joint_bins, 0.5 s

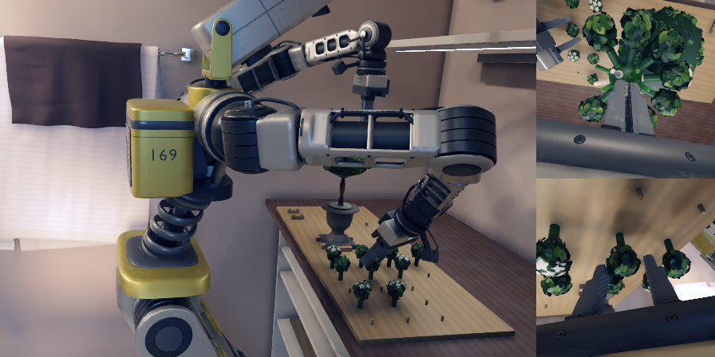R joints 99 37 -126 100 -47 43 102, 395 -76 846, -21 53 -82, -93 -36 0, 42. L joints 115 24 -87 89 -67 103 -125, 427 75 1122, 0 0 -100, 23 97 0, 4. Torso joints 388. Base. Camera -163 -886 1255, 33 91 -25, 94 -33 6

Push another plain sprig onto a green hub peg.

122 127 127 126 127 125 125 96 128 128 128 128 128 128 128 0 128 128 128 128
